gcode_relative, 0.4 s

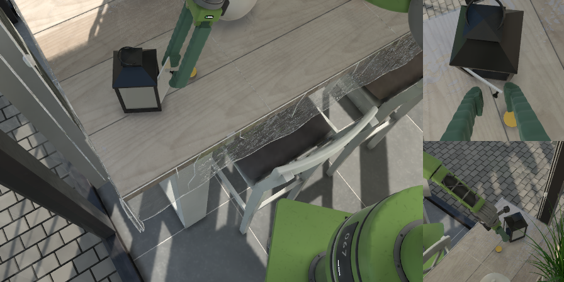R 693 -307 84, 28 18 -94, 54 -84 0, 38. Camera 527 153 794, 5 -39 -92, -98 -22 4

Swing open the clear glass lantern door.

G91 G1 X-28.2 Y14.0 Z-0.1 A0.0 B0.0 C-7.6 S37.7
